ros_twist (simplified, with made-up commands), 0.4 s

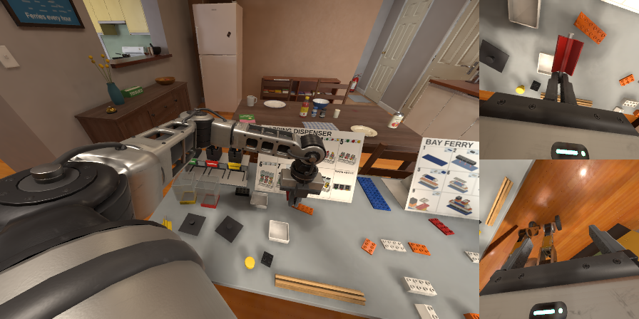R 271 -259 260, 0 0 -100, 0 -100 0, 110. L 455 167 147, 0 -1 -100, 58 -82 0, 7. Base. Head 45 38. Camera 101 61 579, 56 56 -61, 71 -71 0

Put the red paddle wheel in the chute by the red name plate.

right_twist: {linear: {x: 0.000, y: 0.000, z: 0.000}, angular: {x: 0.00, y: 0.00, z: 0.00}}
right_gripper: {position: 0.110}
left_twist: {linear: {x: -0.025, y: 0.224, z: 0.073}, angular: {x: 0.00, y: 0.00, z: 0.00}}
left_gripper: {position: 0.000}
cmd_vel: {linear: {x: 0.000, y: 0.000}, angular: {z: 0.000}}
head: {pan: 0.00, tilt: 0.00}
